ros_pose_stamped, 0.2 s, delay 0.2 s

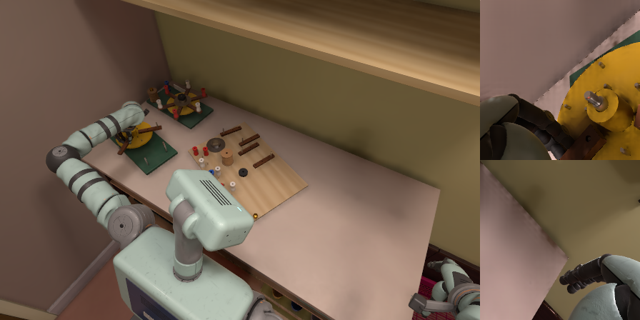R 324 -456 332, 0 0 -100, 100 0 0, 81, tips 13 -10 103, 18 89 104, 3 90 105. L 408 630 62, -8 -3 -100, 31 -95 0, 13, tips 12 -25 105, 20 -50 105, 5 -50 105. Base. Camera 25 -220 919, 51 35 -79, 53 -84 -3
right_pose: {position: {x: 0.3244, y: -0.4560, z: 0.3319}, orientation: {x: -0.707, y: -0.707, z: 0.000, w: 0.002}}
right_gripper: {position: 0.0806}
right_thumb: {thumb_x: 0.0126, thumb_y: -0.0103, thumb_z: 0.1033}
right_index: {index_x: 0.0178, index_y: 0.0890, index_z: 0.1043}
right_middle: {middle_x: 0.0034, middle_y: 0.0896, middle_z: 0.1053}
left_pose: {position: {x: 0.4080, y: 0.6304, z: 0.0621}, orientation: {x: 0.987, y: 0.157, z: -0.040, w: 0.008}}
left_gripper: {position: 0.0126}
left_thumb: {thumb_x: 0.0123, thumb_y: -0.0250, thumb_z: 0.1048}
left_index: {index_x: 0.0197, index_y: -0.0498, index_z: 0.1050}
left_middle: {middle_x: 0.0054, middle_y: -0.0504, middle_z: 0.1049}
base: {forward: 0.0000, left: 0.0000, turn_left: 0.000}

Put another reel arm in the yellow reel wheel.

right_pose: {position: {x: 0.3242, y: -0.4561, z: 0.3320}, orientation: {x: -0.707, y: -0.707, z: -0.001, w: 0.003}}
left_pose: {position: {x: 0.4079, y: 0.6304, z: 0.0621}, orientation: {x: 0.987, y: 0.157, z: -0.041, w: 0.008}}
left_gripper: {position: 0.0142}
left_thumb: {thumb_x: 0.0123, thumb_y: -0.0238, thumb_z: 0.1048}
left_index: {index_x: 0.0197, index_y: -0.0511, index_z: 0.1050}
left_middle: {middle_x: 0.0055, middle_y: -0.0517, middle_z: 0.1049}
